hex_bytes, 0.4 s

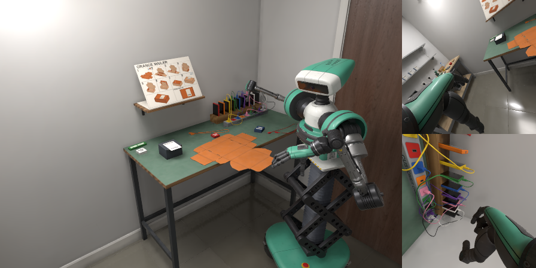R 395 637 2147, 70 41 58, -64 0 77, 27, tips 16 18 106, 16 76 107, 6 44 74, -10 41 66, -21 39 59. L 334 635 1010, -26 96 9, 91 27 -30, 96, tips 15 12 123, 21 -106 124, 4 -106 125, -13 -107 122, -28 -104 102. Base. Camera 1763, -2 42 91, 100 4 0

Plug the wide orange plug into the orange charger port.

7FE7FC7FC800800800B7F800800800800800800800800800800800800800800800800800800800800800000800800800800800800800800800800800800800800800883A9184C
